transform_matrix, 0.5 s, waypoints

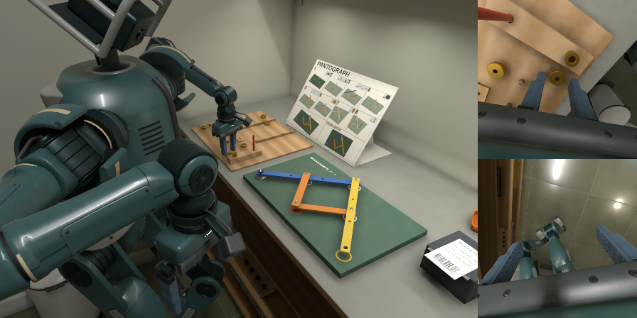R 311 -313 231, -1 0 -100, -38 -92 0, 110. L 162 420 38, 0 0 -100, -52 -86 0, 35. Base. Camera 466 -663 676, -20 83 -52, 97 22 -3
right matrix: 0.923 -0.384 -0.006 0.311 -0.384 -0.923 0.000 -0.313 -0.005 0.002 -1.000 0.231; gripper: 0.110
left matrix: 0.856 -0.516 0.000 0.162 -0.516 -0.856 0.004 0.420 -0.002 -0.004 -1.000 0.038; gripper: 0.035
base: 0.000 0.000 0.000

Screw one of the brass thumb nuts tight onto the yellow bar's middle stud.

right matrix: 0.923 -0.384 -0.006 0.311 -0.384 -0.923 0.000 -0.312 -0.005 0.002 -1.000 0.231
left matrix: 0.856 -0.518 0.001 0.162 -0.518 -0.856 0.004 0.420 -0.001 -0.004 -1.000 0.020
